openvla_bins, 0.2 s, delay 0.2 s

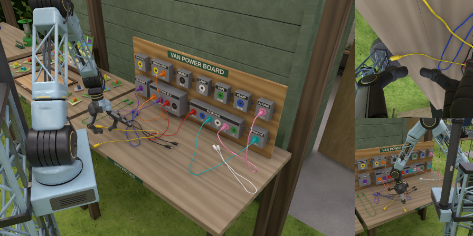R -366 69 1559, 14 92 36, 93 -25 27, 26, tips 0 -26 158, 30 124 157, 0 24 161, -30 124 158. Base. Camera 985, 1 -84 -54

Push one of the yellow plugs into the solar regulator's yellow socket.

125 130 126 127 176 159 43 128 128 128 128 128 128 128 128 128 128 128 128 128 128 128
